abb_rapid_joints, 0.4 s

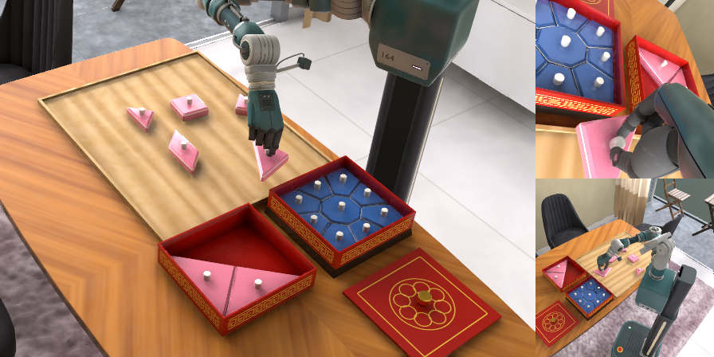R joints 69 71 -74 129 73 -56 15, 437 -140 863, 0 -1 -100, 71 71 -1, 4, tips 15 33 124, 16 58 124, 7 45 62, -10 43 56, -22 42 51. Torso joints 590. Base. Camera 1622 486 1909, -68 -35 -65, -53 84 9
MoveAbsJ [69.0,70.5,-73.9,129.1,73.1,-55.9,15.0], vmax, fine, tool0;
g_MoveTo 3.7;
Set_thumb [14.8,33.0,123.5];
Set_index [16.1,58.3,124.5];
Set_middle [6.5,45.0,62.4];
Set_ring [-10.1,43.3,55.8];
Set_little [-21.9,41.6,51.1];
Set_torso [590.4];
Set_base [0.0,0.0,0.0];

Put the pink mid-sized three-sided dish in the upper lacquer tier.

MoveAbsJ [71.4,62.9,-73.3,115.4,90.5,-57.4,-13.6], vmax, fine, tool0;
g_MoveTo 0.5;
Set_thumb [15.4,39.6,121.7];
Set_index [17.0,52.3,122.5];
Set_middle [6.4,44.5,63.0];
Set_ring [-10.3,43.6,55.5];
Set_little [-21.2,40.8,51.7];
Set_base [0.0,0.1,0.0];
